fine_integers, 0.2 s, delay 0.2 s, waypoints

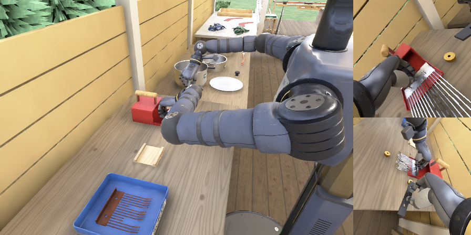R 528 -348 81, 0 0 -100, 20 98 0, 4, tips 15 33 124, 16 59 126, 7 45 63, -10 43 56, -22 42 51. L 574 -153 28, 24 1 -97, -96 17 -23, 0, tips 16 -44 124, 22 -58 126, 5 -53 125, -12 -49 120, -28 -52 109. Base. Camera 157 630 628, 35 -74 -57, -91 -42 0
52826,-34847,8121,-3159,-31251,36,363,1510,3340,12445,1566,5918,12566,655,4488,6270,-996,4292,5553,-2188,4158,5084,57446,-15329,2761,-18949,22501,-2161,0,1605,-4366,12371,2236,-5790,12584,461,-5350,12549,-1195,-4912,11955,-2777,-5218,10947,0,0,0

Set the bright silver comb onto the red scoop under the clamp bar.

52961,-34900,8082,-3039,-31249,41,0,1608,4630,12051,1750,4782,12179,648,4433,6339,-1012,4274,5558,-2133,4112,5129,57486,-15295,2576,-18933,22607,-2096,0,1709,-4160,12373,2546,-5847,12585,463,-5399,12502,-1192,-5061,11957,-2777,-5418,10947,28,0,0
